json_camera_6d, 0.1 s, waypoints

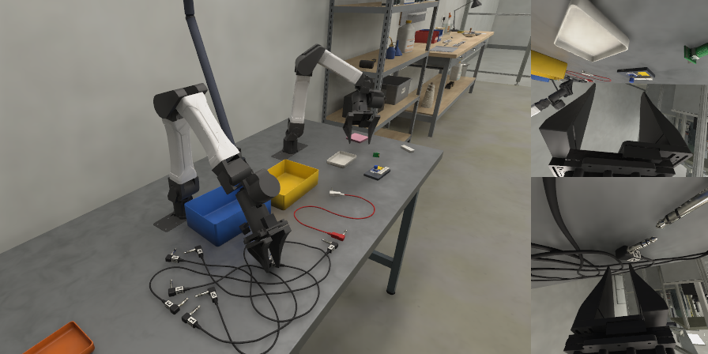R 14 220 844, 43 89 -15, 79 -29 54, 30. L 381 -146 1377, -4 92 -39, 100 3 -1, 75. Camera 1474, -1 -88 -48
{"right": {"position": [0.014, 0.220, 0.844], "rotation": [-0.437, 0.349, 0.829, 0.791, -0.288, 0.539], "gripper": 0.030}, "left": {"position": [0.381, -0.146, 1.377], "rotation": [-0.002, 0.389, 0.921, 0.999, 0.034, -0.012], "gripper": 0.075}}

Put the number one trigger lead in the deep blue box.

{"right": {"position": [0.017, 0.231, 0.845], "rotation": [-0.424, 0.371, 0.827, 0.793, -0.289, 0.536], "gripper": 0.030}, "left": {"position": [0.382, -0.146, 1.376], "rotation": [-0.006, 0.390, 0.921, 0.999, 0.033, -0.008], "gripper": 0.075}}
